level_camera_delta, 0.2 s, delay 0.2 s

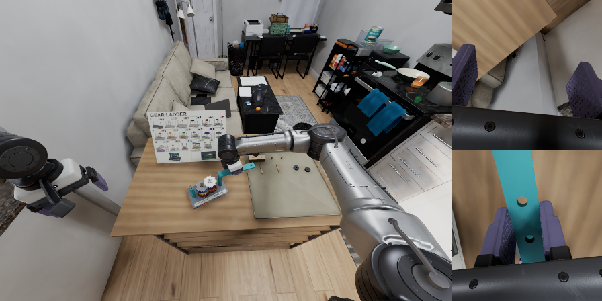R 49 587 382, 25 96 8, 30 1 -95, 27. L -378 375 161, 0 100 0, -77 0 -64, 94. Base. Head -40 50. Camera 751, 0 77 64, 100 0 0

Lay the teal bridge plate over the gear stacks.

R420493461499487500473 L500500500 E500500
